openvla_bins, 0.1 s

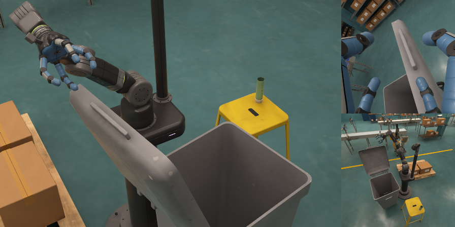R -264 -112 1334, 64 68 -36, -20 59 78, 97, tips 0 -57 147, 57 0 147, 0 57 147, -57 0 146. Camera 2183, -4 -78 -62

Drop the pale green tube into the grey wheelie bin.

143 121 136 127 119 135 166 128 128 128 128 128 128 128 128 128 128 128 128
